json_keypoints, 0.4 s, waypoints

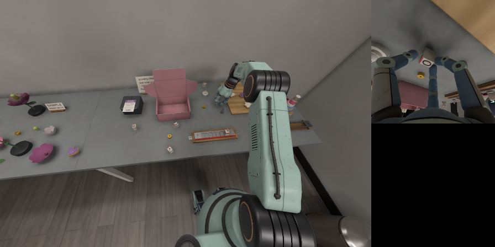R 623 -87 31, -2 24 -97, -100 -5 1, 28, tips 0 -43 146, 10 6 147, -10 5 147. Base. Head -6 57. Camera 42 203 700, 54 -5 -84, -10 -100 0
{"arm": {"points": [625.3, -116.2, 147.4, 647.2, -85.9, 30.9, 599.1, -88.2, 31.2], "thumb": [0.0, -43.3, 146.4], "index": [9.7, 6.2, 147.1], "middle": [-10.2, 5.5, 146.6]}, "base": [0.0, 0.0, 0.000], "head": [-0.098, 1.002]}

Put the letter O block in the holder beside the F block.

{"arm": {"points": [624.9, -115.9, 147.6, 642.3, -85.9, 31.1, 603.4, -87.8, 31.3], "thumb": [0.0, -38.0, 147.5], "index": [5.7, 3.2, 145.1], "middle": [-6.2, 3.5, 145.6]}, "base": [0.0, -0.1, 0.000]}
